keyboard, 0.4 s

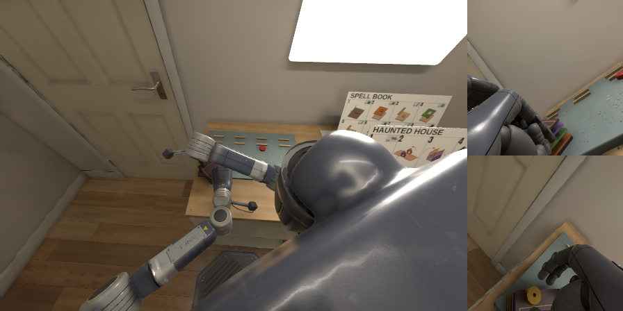R -130 539 399, 0 100 0, -20 0 98, 38, tips 15 20 124, 23 73 126, 6 74 126, -10 40 66, -21 39 59. L -27 576 364, -2 73 68, 2 68 -73, 0, tips 21 -44 80, 18 -46 124, 6 -43 74, -10 -40 66, -22 -39 60. Base. Head -41 52. Camera 628, 0 79 62, 100 0 0

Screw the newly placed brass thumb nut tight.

R> d1
